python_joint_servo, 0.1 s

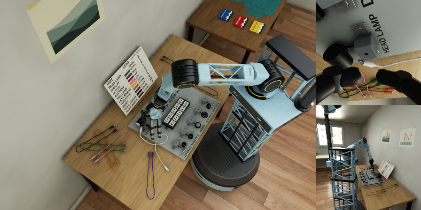R joints 13 65 -25 115 -52 -45 -58, 637 -307 75, 52 2 -86, -3 100 1, 21, tips 0 -23 158, 30 123 159, 0 21 160, -30 121 160. Torso joints 743. Base. Camera 995 439 1657, -27 -45 -85, -86 51 0
arm.servo_j([0.233, 1.143, -0.442, 2.002, -0.902, -0.777, -1.013])
arm.gripper.move(0.021)
arm.move_thumb(0.000, -0.023, 0.158)
arm.move_index(0.030, 0.123, 0.159)
arm.move_middle(0.000, 0.021, 0.160)
arm.move_ring(-0.030, 0.121, 0.160)
torso.move(0.743)
base.move(0.000, 0.000, 0.000)

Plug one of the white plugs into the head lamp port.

arm.servo_j([0.229, 1.141, -0.443, 1.999, -0.906, -0.763, -1.004])
arm.gripper.move(0.020)
arm.move_thumb(0.000, -0.022, 0.158)
arm.move_index(0.030, 0.125, 0.157)
arm.move_ring(-0.030, 0.126, 0.157)
